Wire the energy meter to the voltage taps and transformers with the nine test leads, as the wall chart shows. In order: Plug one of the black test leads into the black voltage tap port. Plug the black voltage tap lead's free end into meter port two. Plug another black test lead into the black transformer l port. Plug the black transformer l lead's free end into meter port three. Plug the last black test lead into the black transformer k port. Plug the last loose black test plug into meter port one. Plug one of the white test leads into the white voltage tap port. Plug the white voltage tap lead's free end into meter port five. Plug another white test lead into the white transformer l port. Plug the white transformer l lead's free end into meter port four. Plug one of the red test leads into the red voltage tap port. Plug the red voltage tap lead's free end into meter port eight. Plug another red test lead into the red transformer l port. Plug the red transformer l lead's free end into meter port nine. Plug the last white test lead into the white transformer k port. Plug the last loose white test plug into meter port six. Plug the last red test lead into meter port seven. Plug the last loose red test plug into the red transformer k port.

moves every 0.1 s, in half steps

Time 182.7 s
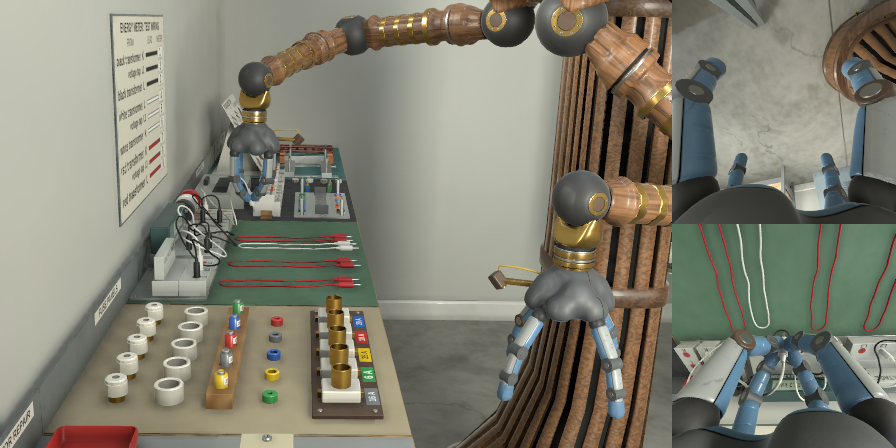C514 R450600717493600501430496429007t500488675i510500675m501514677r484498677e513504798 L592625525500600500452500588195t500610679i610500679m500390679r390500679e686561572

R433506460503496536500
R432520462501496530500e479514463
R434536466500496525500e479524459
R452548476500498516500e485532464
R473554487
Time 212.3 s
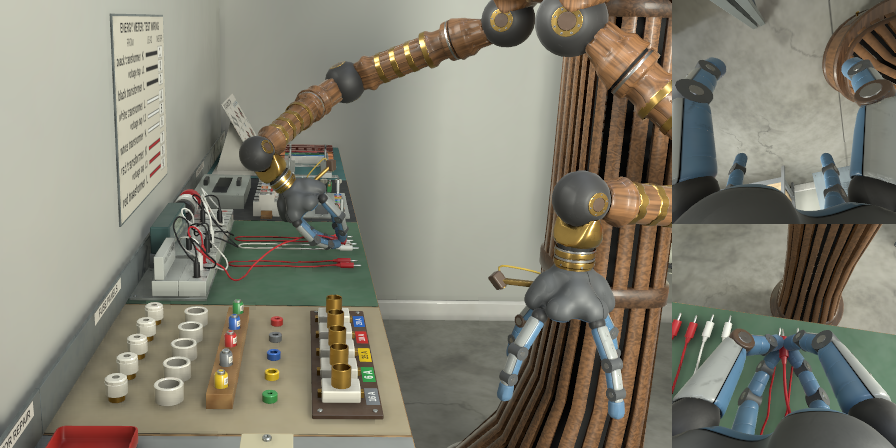C514 R505621699567573513463548420010t500486676i512500675m502515676r484498676e509534774 L592625525500600500452500588195t500610679i610500679m500390679r390500679e686561572

R497486505
R489472508499498502500
R469462515499500506500
R453460522499502511500
R438460530496502520500e494454527
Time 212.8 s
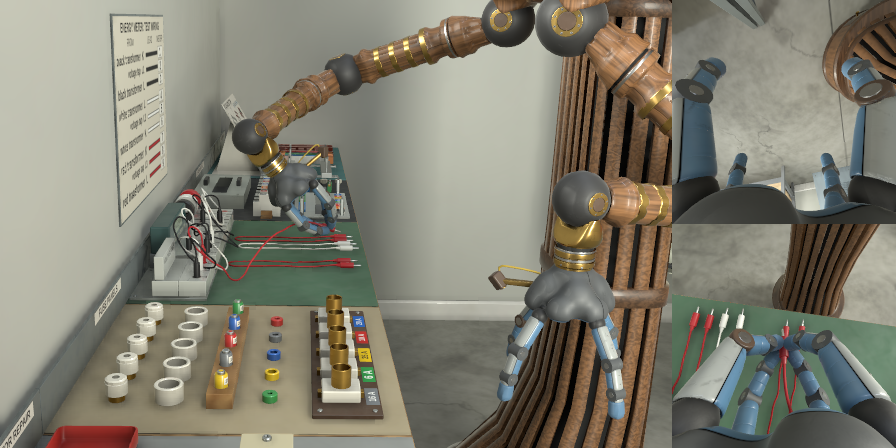C514 R496613702562577512460545420010t500486676i512500675m502515676r484498676e508529776 L592625525500600500452500588195t500610679i610500679m500390679r390500679e686561572

R431464533495502529500m496486491r515504491e499448538
R431468533495504534500e505454544
R431474530494504536500t500510494i486500491m496484490r516504490e512462545
R430476527493504537500t500508495i487500492m496485492r515504491e512464543
R432476528495504538500t500509495i486500492m496484491r516504491
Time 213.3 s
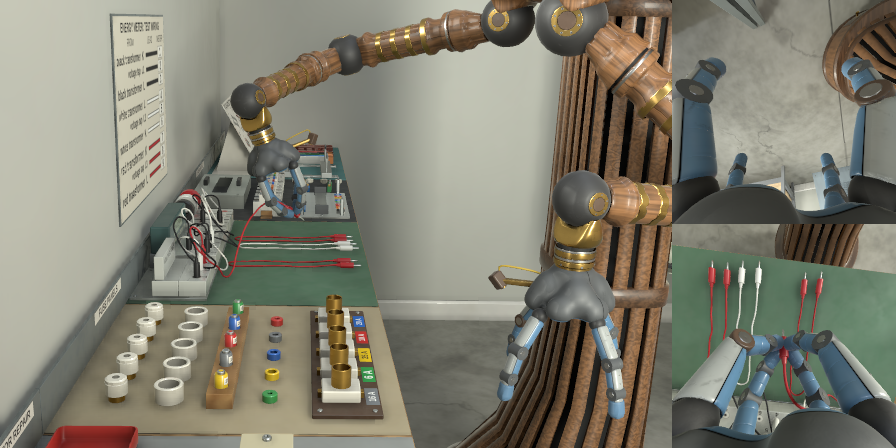C514 R477606709537593506447527420010t500486676i512500675m502516676r484498676e509517788 L592625525500600500452500588195t500610679i610500679m500390679r390500679e686561572

R432480528495504538500t500511493i484500489m496481488r519504488
R430480527493504537500t500513492i481500487m496479486r522504486
R429484529493506537500t500514492i480499487m496477486r523504485e522482539
R429486529493506537500m496478486e521484537
R432488528493504537500e524492536
